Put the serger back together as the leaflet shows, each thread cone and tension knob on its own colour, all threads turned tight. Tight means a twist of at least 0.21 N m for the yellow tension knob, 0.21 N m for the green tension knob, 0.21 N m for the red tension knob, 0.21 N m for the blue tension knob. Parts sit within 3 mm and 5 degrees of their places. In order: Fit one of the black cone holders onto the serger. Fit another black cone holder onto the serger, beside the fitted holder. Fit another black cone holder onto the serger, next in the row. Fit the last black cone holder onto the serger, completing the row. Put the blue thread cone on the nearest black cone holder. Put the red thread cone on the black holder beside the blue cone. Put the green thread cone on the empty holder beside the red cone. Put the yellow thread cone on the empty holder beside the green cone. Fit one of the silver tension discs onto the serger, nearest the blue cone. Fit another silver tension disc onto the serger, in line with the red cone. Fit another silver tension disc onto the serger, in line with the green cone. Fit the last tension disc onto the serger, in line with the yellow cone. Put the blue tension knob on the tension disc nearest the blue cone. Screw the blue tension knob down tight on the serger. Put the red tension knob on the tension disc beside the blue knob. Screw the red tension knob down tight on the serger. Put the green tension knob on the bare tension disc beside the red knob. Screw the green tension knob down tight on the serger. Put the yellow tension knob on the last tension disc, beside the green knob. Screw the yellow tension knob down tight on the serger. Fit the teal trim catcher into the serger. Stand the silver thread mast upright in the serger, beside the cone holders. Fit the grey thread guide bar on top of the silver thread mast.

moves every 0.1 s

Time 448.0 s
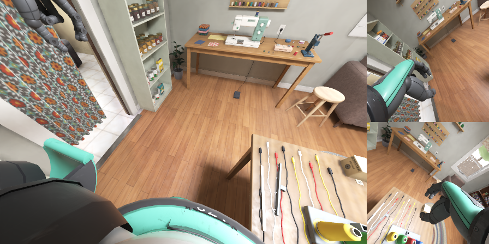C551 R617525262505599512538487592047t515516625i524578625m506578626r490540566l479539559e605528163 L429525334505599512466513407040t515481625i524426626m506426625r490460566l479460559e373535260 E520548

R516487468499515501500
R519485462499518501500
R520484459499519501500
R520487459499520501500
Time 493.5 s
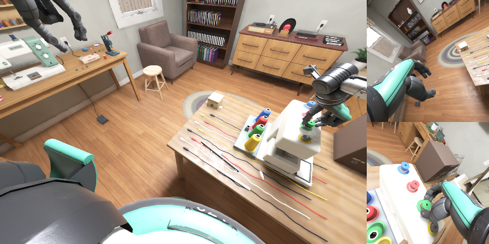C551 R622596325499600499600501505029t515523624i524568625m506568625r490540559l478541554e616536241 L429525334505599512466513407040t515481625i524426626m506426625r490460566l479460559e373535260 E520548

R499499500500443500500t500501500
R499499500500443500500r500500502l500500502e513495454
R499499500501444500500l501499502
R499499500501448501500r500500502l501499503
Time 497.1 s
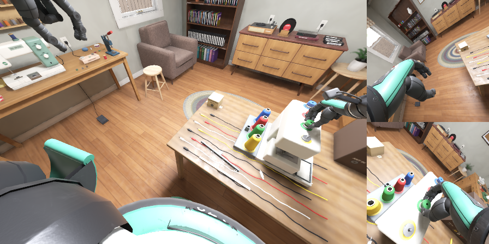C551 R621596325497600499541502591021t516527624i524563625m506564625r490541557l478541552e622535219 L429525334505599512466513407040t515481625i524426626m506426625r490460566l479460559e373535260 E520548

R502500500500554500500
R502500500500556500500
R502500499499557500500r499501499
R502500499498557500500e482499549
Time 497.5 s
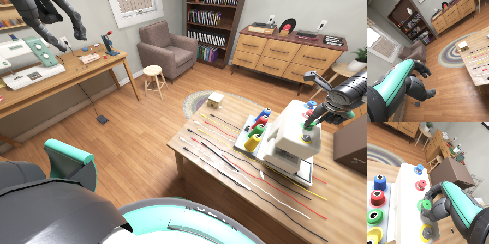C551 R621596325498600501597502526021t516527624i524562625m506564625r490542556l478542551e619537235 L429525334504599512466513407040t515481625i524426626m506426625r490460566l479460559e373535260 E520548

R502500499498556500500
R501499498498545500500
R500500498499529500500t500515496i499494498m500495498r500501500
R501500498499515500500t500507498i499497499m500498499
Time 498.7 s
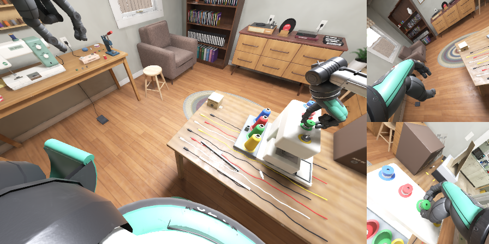C551 R622596325498600500591502459029t515522624i524565625m506567625r490542556l478542551e611538251 L429525334505599512466513407040t515481625i524426626m506426625r490460566l479460559e373535260 E520548

R501499501500471500500t500501500i500502500m500501500r500499502l500499501e513493478
R500500501500456500500t500502500i500503500r500499506l501498505
R499499500500447499500m500501501l500499503
R499500499500444499500l501498505e518495455
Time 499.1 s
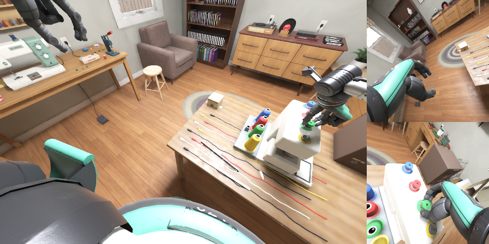C551 R622596325499600499599501515030t516523625i524568625m506568625r490541561l478540555e617536239 L429525334505599512466513407040t515481625i524426626m506426625r490460566l479460559e373535260 E520548

R499500499501443500500t499501500r500500502
R499499500501443500500r500500502
R499499500501445500500
R499499500501449501500r500500502l500500501
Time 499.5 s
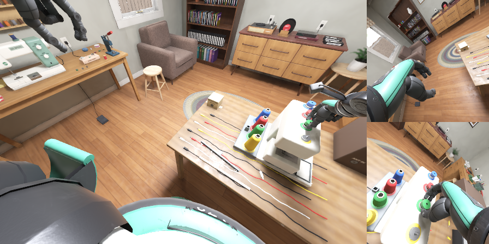C551 R621597325500600498565501576029t515524625i524568625m506569626r490541563l479539557e622535222 L429525334505599512466513407040t515481625i524426626m506426625r490460566l479460559e373535260 E520548

R500499500501453501500l500500502e502497484
R500499500501456501500r500500502
R500498501501457501500
R500499500500457501500
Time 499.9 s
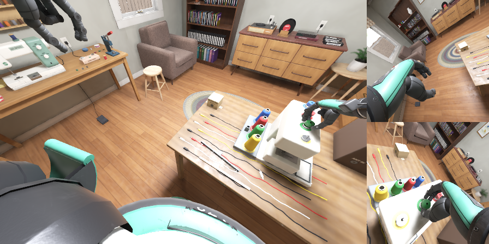C551 R621596325500600498495502600029t515524625i524568625m506569626r490541565l478539559e622535218 L429525334505599512466513407040t515481625i524426626m506426625r490460566l479460559e373535260 E520548

R500499501501457501500
R500499501501456501500
R500500500500451501500
R499500500500446501500e486506550
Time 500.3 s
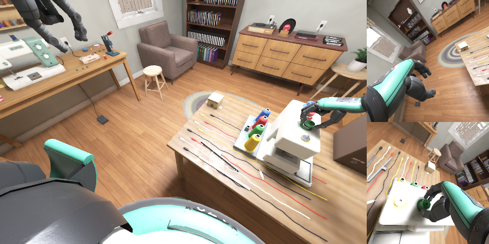C551 R621596325501600499435501576029t515524625i524568625m506569626r490541566l478539559e620539229 L429525334504599512466513407040t515481625i524426626m506426625r490460566l479460559e373535260 E520548

R499500500500445501500
R500499500500447500500t500503500m500497500
R499499500499458500500t500506500i500497501m500494500
R499499500499472500500
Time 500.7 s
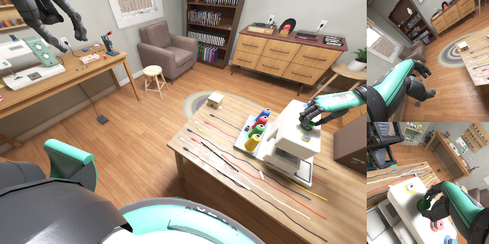C551 R621596325499600500401499514026t515526625i524568625m506566626r490541566l478539559e610540252 L429525334504599512466513407040t515481625i524426626m506426625r490460566l479460559e373535260 E520548

R499499499499486499500t500501499i500496500
R500499499499495499500i500494499m500500499
Rt499501499i500494499
Ri500497500
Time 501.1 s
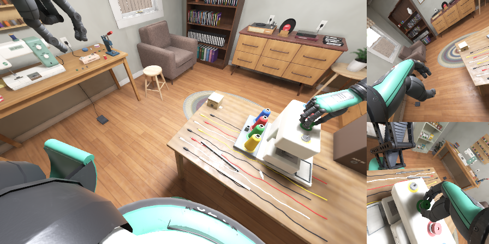C551 R621596325499600500400499501024t516525624i524563625m506565626r490541566l478539559e606540258 L429525334504599512466513407040t515481625i524426626m506426625r490460566l479460559e373535260 E520548

R500500500500501499500t500507499m500495499
R500500500500507499500t501512497i499496498m500492498r500500497l501500497
R501500500499516500500t500509498i499497499m500495499
R501500500499532501500t500510498i499497499r500500497e525499458
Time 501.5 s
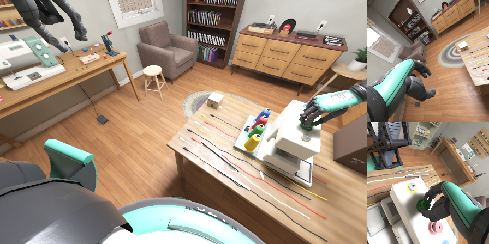C551 R621596325500600499401500512022t515526624i524563625m507564626r490541563l479539557e609540253 L429525334505599512466513407040t515481625i524426626m506426625r490460566l479460559e373535260 E520548

R501500500500547501500t501511498i499495499m499494498r500500497l501501497
R501499499501555501500t501513497i499494498m499493497
R501499500501556501500t502514497i498493498m499492497r500500497
R501500500501552501500t502516495i498492497m500491496r500501497l500500498e513490452
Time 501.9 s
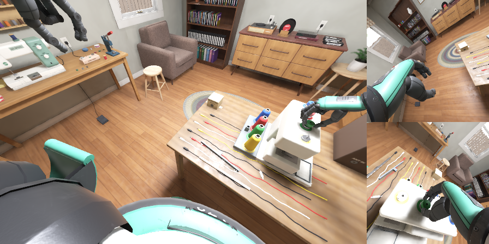C551 R621596325499600499434500575021t515527624i524563625m506564626r490541560l479540554e620539230 L429525334505599512466513407040t515481625i524426626m506426625r490460566l479460559e373535260 E520548

R501500500501548500500m500490496l500500498
R501500500500545500500r500501497l500500498
R501500500500542500500l500501498
R501500500500541500500
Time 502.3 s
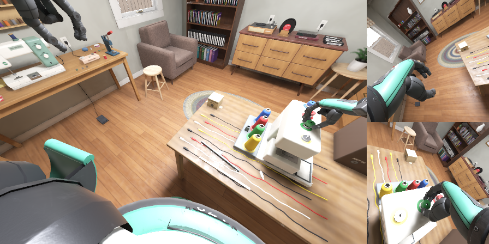C551 R621596325498600499494501600021t515527624i524563625m506564625r490542557l479540552e622535218 L429525334505599512466513407040t515481625i524426626m506426625r490460566l479460559e373535260 E520548

R501500500500542500500r500501499
R501500500500544500500
R502500500499546500500
R502500500499550500500
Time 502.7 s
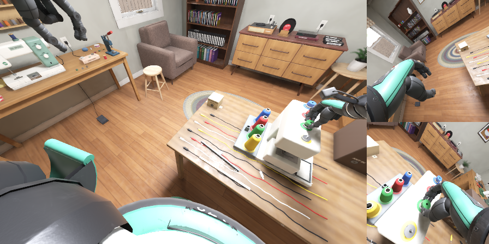C551 R621596325498600500554501584021t516527624i524563625m506564625r490542556l478541551e622535220 L429525334505599512466513407040t515481625i524426626m506426625r490460566l479460559e373535260 E520548

R502500500499554500500
R502500500499557500500
R502500499499557500500
R501500499499557500500e481500548
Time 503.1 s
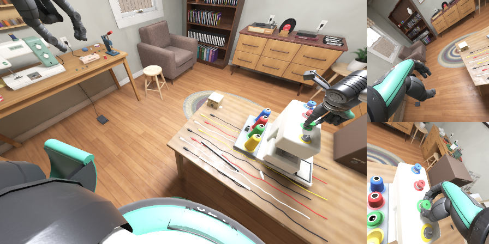C551 R622596325498600501598502520021t516526624i523562625m506563625r490542556l479541551e618537236 L429525334504599512466513407040t515481625i524426626m506426625r490460566l479460559e373535260 E520548

R501500499498554500500
R501499499498540500500
R500500499499524500500t500514497i499496499m500495498l500501500
R500500499500512500500t500505499i500499499m500498499l500501500
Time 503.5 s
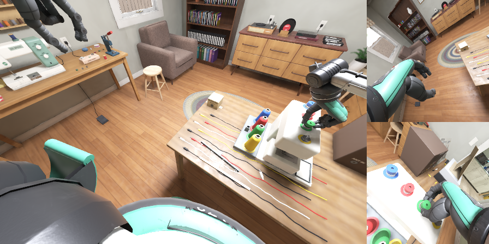C551 R622597325498600500592502462021t515526624i523562625m506563625r490542556l478541551e611538250 L429525334504599512466513407040t515481625i524426626m506426625r490460566l479460559e373535260 E520548

R500500499500506501500t501500500i500501500m500501500l500499500
Rt501499500i500501500m500501500l500499500
Rt501498500i500502500m500502500
Ri500502500
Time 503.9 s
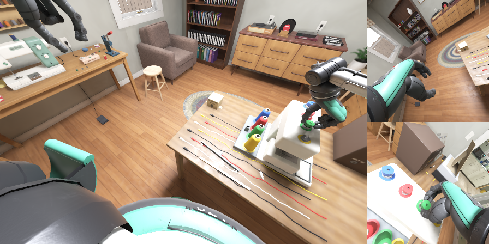C551 R622597325498600500590502457027t516523624i524564625m506565625r490542556l478541551e610538252 L429525334505599512466513407040t515481625i524426626m506426625r490460566l479460559e373535260 E520548

hold
R500499500500499500500
R500499500500493500500t500501500i500503500m500503500r500498503l501499502
R500499500500483500500t499501500r500498506l501499505
R500500500500466499500i500503501r500500505e515493475
